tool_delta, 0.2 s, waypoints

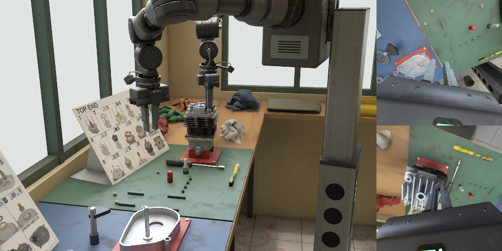R 74 395 1652, 0 100 0, 28 0 -96, 10. L -117 368 1261, 0 100 0, 80 0 60, 20. Base. Camera 1435, 0 28 96, 100 1 0

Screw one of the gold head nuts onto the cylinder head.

R500499500500500499506 L500500500500500500500 B500500500
